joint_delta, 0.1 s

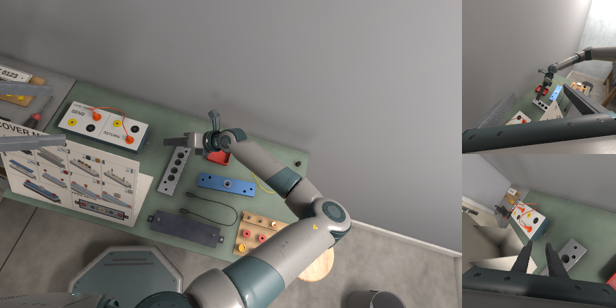R joints 54 62 -76 105 106 -37 12, 580 -209 124, 23 73 -65, 28 -68 -67, 35. L joints 47 23 -16 142 -104 90 22, 480 21 451, 33 -85 -42, -90 -41 13, 128. Torso joints 793. Base. Camera 183 -261 983, 38 -17 -91, -2 -98 18

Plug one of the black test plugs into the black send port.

R471553514461664460567503 B500500500
